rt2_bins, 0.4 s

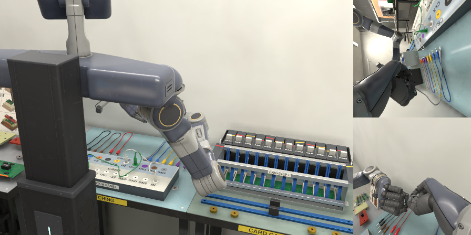R 533 2 167, -11 92 -39, 92 24 30, 0, tips 15 39 123, 16 58 126, 7 45 63, -11 43 56, -22 42 51. L 535 19 148, 49 -62 -62, 79 62 0, 0, tips 17 -38 106, 19 -52 109, 7 -43 67, -10 -41 59, -22 -40 54. Base. Camera -829 -551 787, 88 28 -39, 31 -95 1

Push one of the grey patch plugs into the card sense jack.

0 128 128 128 128 128 128 255 128 128 128 128 128 128 128 128 128 128 128 128 128 128 128 128 128 128 128 128 128 239 128 133 128 127 120 128 128 128 131 128 129 130 128 128 130 128 128 128
